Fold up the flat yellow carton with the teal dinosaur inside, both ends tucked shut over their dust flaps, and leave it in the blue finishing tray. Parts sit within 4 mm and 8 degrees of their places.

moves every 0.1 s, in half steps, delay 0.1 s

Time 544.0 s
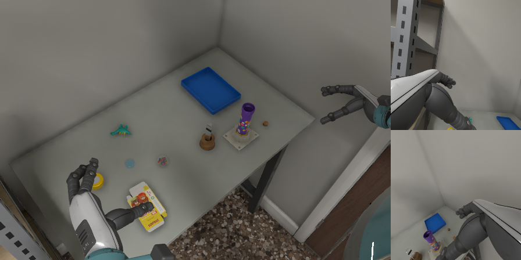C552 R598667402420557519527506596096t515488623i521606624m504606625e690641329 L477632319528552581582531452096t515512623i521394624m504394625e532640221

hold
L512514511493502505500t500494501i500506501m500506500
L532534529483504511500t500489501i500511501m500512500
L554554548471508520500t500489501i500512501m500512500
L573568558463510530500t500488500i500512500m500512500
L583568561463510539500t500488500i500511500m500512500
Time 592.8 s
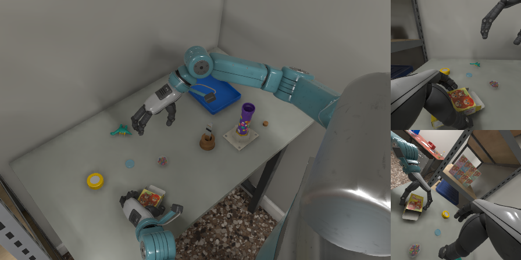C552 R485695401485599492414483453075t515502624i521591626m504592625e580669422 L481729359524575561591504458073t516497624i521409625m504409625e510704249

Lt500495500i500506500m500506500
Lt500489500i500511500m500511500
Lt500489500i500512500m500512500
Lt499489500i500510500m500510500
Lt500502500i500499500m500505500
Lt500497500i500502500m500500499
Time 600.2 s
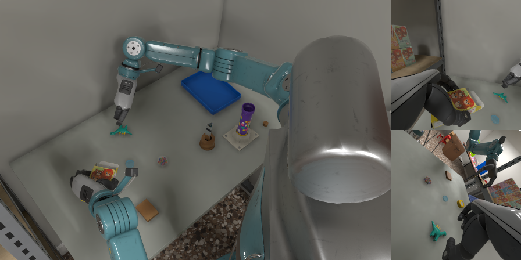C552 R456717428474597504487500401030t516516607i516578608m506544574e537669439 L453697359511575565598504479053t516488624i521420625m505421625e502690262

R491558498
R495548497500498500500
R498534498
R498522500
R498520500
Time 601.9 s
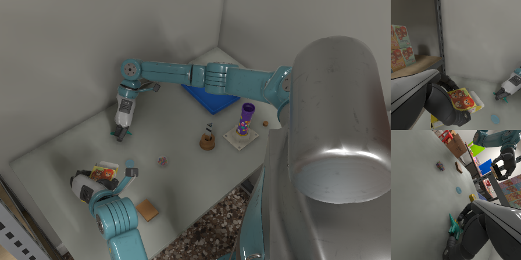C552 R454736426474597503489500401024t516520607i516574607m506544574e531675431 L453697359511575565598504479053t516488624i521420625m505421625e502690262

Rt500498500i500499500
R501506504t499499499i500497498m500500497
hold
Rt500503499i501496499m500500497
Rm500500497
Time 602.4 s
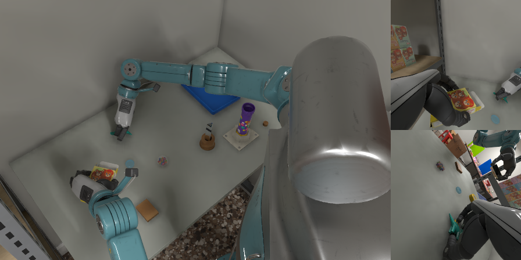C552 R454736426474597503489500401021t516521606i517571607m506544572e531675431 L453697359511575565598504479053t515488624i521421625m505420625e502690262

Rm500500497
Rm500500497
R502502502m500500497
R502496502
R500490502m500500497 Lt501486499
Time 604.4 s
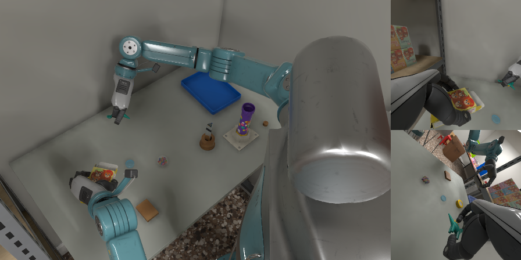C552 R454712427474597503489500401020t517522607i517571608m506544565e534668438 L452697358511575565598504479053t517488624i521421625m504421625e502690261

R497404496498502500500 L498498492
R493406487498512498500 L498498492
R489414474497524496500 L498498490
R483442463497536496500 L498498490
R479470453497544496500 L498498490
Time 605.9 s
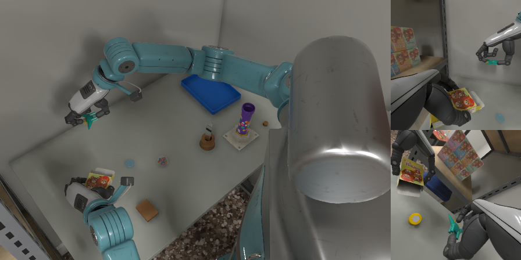C552 R441686397492599513410499455020t516522606i517571608m506544565e526663434 L451695353511575565598504479053t517488624i521421625m504421625e501690257

R493500485498516498500
R497500494500506500500
R500500500
Lt499486498
hold
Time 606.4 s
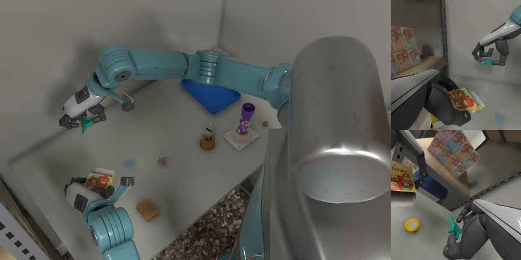C552 R440686394495599513406500465020t516522606i517571608m506544565e522664431 L451695353511575565598504479053t517488624i521421625m504421625e502690256

hold
R500500500 B499501497
B497503489
B493506477
B490509465
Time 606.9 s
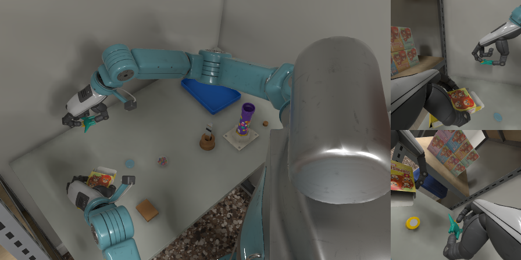C552 R442686396495599513405500467020t516522606i517571608m506544565e524664431 L453696355513575565597504477053t515488624i521421625m504421625e501690257

B487512454
B485515445
B482517437
Lt501486499 B481519431
B480520427
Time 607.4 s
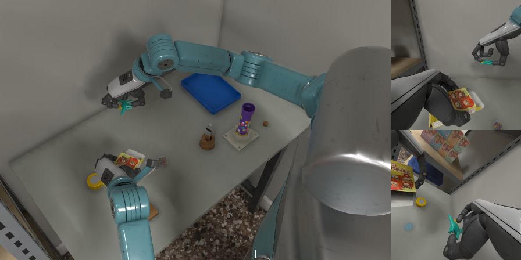C552 R467686413498599514401500487020t516522606i517571608m506544565e552664431 L470696370526575561590504457053t515488624i521421625m504421625e497690264

B480520425
B480520425
B480520427
B481519431
B483517438
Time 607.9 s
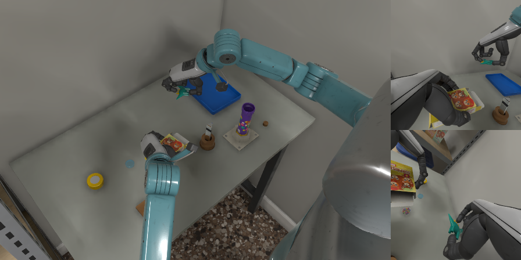C552 R508686427502599514401500516020t516522606i517571608m506544565e594664420 L498695385542575551575504433053t516488624i521421625m504421625e494690276

B485514445
B487512454
Ri500495498m500501500 B490509464
B493506476
B497503488
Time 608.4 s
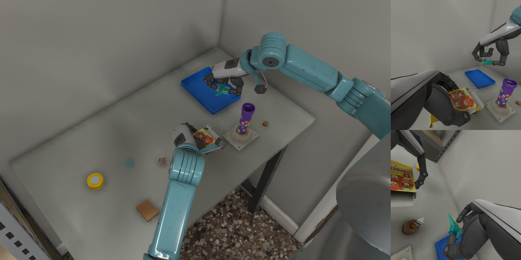C552 R534686429504599514406500533020t517522607i517571608m506544565e620664406 L517695390550575543561504421053t516488624i521421625m504421625e494690284

hold
hold
Rt500501500i500497499m500500501
Rm500499502
hold
Rm500500502
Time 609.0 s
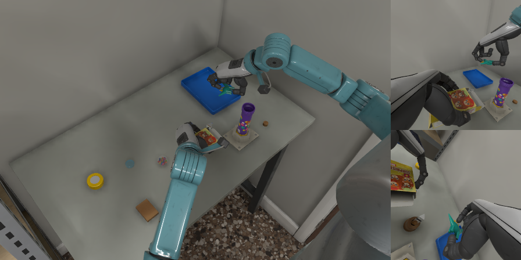C552 R536686430505599513406500535021t517522607i517571608m506544566e623664404 L518695391551575542560504420053t516488624i521421625m504421625e494690285

hold
hold
R492502478500506500500 L489518488500496500500
R482504455500512500500 L479536475499490502500
R471506434500518500500 L469550465499486502500
R467506423500522500500 L463558460499484502500
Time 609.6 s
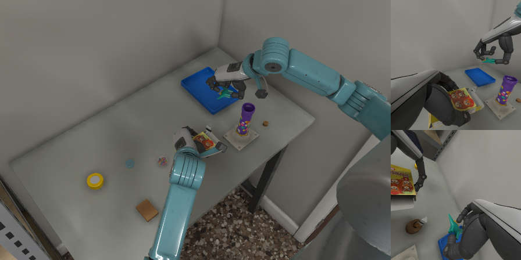C552 R534686425505599513408500539021t517522607i517571608m506544568e621665404 L516699389549576543563504422053t516488624i521421625m504421625e494692282

R466508417500524500500 L461564459498484503500
R466512417500524500500 L463562460498484503500
R467528423498522499500i501496498 L469556468498486503500t502486498
R471544431498520499500t500502499m500500499 L479546475499490502500
R480564451500514500500t500503499i501495498m500500498 L487538484499494502500
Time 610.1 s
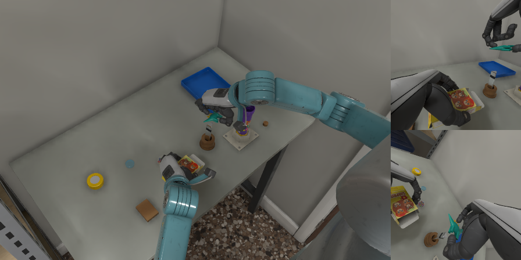C552 R525690404508599511418500557021t517522607i517571608m506544568e607671398 L506715379541577548573504432053t516488624i521421625m504421625e496698268

R488580470500508500500 L493532492499496502500
R496590486500504500500m500500498 L497530498e503502492
R498592496t499502499i500496499m500500499 L498528499e501502496
R500590500m500500501 L498528499e504504495
R500586500 L500528500e508504496
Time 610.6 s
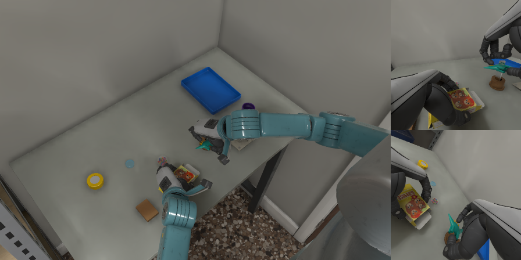C552 R522711396509599511423500563021t517522607i517571607m506544565e606681391 L504724376539578549575504434053t517488624i521421625m504421625e498699264

R500572500m500500502 L502528501e507504498
R500556500 L500528500
R500530500 L500518500t500486499
hold
hold
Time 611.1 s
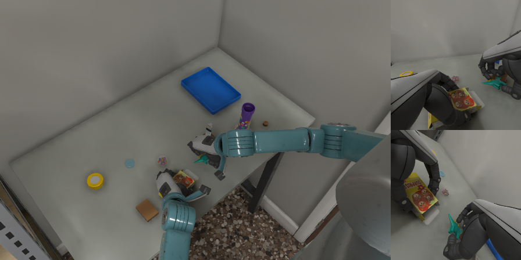C552 R522728396509599511423500563021t516522607i517571608m506544567e609686387 L504731376539578549575504434053t517488624i521421625m504421625e499700263

hold
R500500500
hold
hold
hold
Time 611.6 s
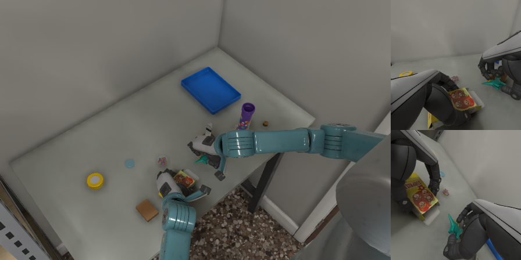C552 R522728396509599511423500563021t516522607i517571608m506544567e609686387 L504731376539578549575504434053t517488624i521421625m504421625e499700263

hold
hold
L499500502t499486498m500505499
hold
hold
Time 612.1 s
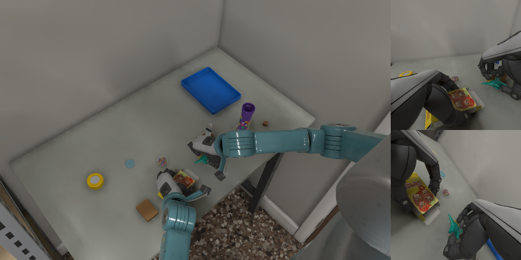C552 R522728396509599511423500563021t516522607i517571608m506544567e609686387 L504731376539578549575504435053t517488624i521421625m504421625e499700264

hold
R490516490
R479530481500498500500
R476530476e480506487
R477520477500498500500
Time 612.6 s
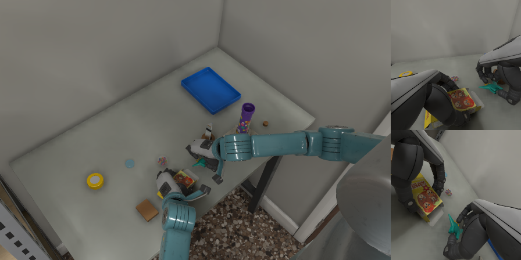C552 R520731394509599511422500563021t516522607i517571608m506544567e607688386 L504731377539578549575504434053t516488624i521421625m504421625e499700264

R479512478
R482508478
R487508482
R492508491
R495504496
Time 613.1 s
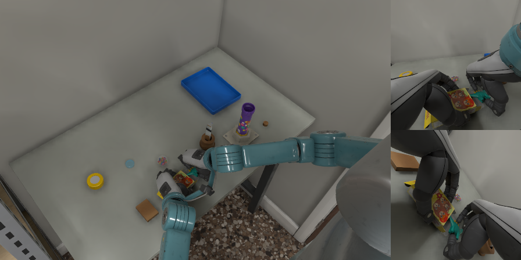C552 R515735388509599511422500562021t516522607i517571608m506544567e602689382 L504731377539578549575504435053t516488624i521421625m504421625e499700264

R498502499
hold
hold
Rt500501500i501497499m500500501
Ri500499500m500500501
Rt500499500i500501500m500500499
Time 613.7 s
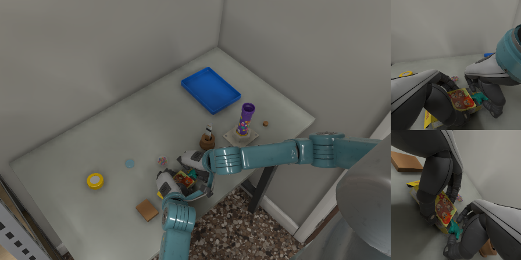C552 R514736388509599511422500562021t516522607i517571608m506544568e602689382 L504731377539578549575504434053t516488624i521421625m504421625e499700264

Rt500498500i500501500m500500499
Rt500497500i500502500
Rt499497500i499504500m500500501
Rt499495500i499506499m500499504
Rm500499505
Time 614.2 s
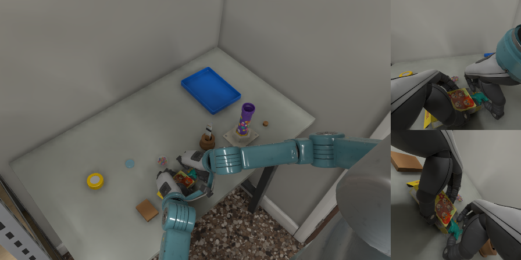C552 R514735388509599511422500562026t516519607i516574608m506544567e602689382 L504731377539578549575504434053t516488624i521421625m504421625e499700264

Rt500498500m500500505
Ri500501500
Rm500500502
hold
R503498500499500502500m500500501
R507482501491500508500
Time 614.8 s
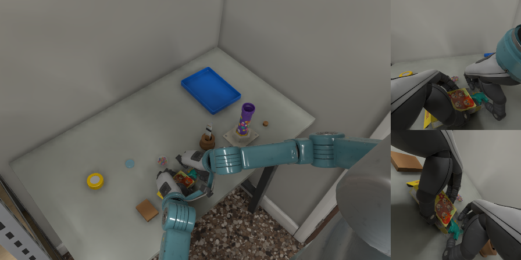C552 R514735388509599511422500562030t516516607i516578607m506543574e602689382 L504731377539578549575504434053t516488624i521421625m504421625e499700264

R514468501484500513500
R532476502487500510500
R546494500493500505500
R553504501495500503500 Lt501486499
R550508501
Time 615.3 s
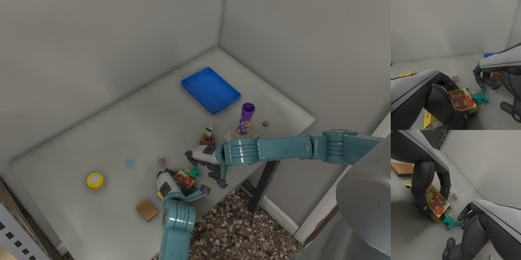C552 R522731388501600502422500562030t516516607i516578607m506544574e611689385 L504731377539578549575504434053t516488624i521421625m504421625e499700264

R537518501
R523530500499500502500
R510524500
hold
hold
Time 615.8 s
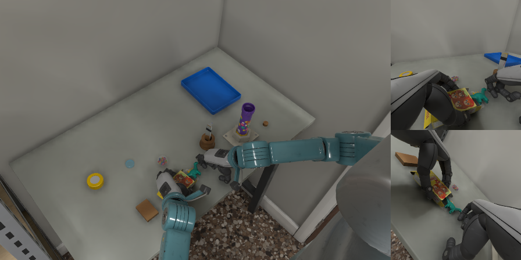C552 R529736388499600500422499562030t516516607i516578607m506544574e621691385 L504731377539578549575504434053t516488624i521421625m504421625e499700264

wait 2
R495502493
R491502485
R490502484e486500499
R490500487
R489500488
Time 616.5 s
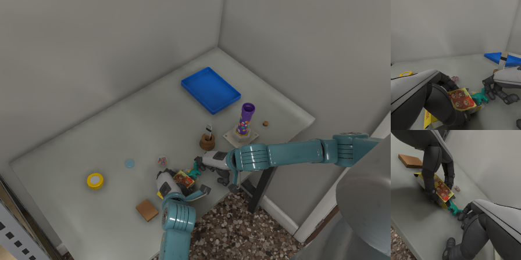C552 R528736386500600500422500562030t516516607i516578607m506544574e619691384 L504731377539578549575504435053t516488624i521421625m504421625e499700264

R490500487
R489500488
R489498488
R487498487
R487498487
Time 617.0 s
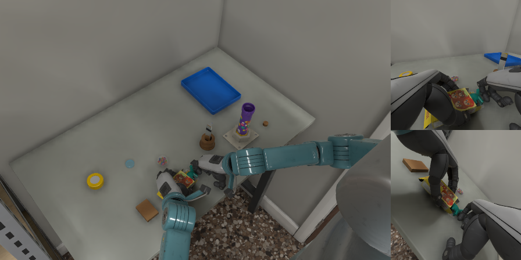C552 R525736382500600500422500562030t516516607i516578607m506544574e616692383 L504731377539578549575504434053t516488624i521421625m504421625e499700264

R487498490
R487498490
R487500490
R489500488
R487500487
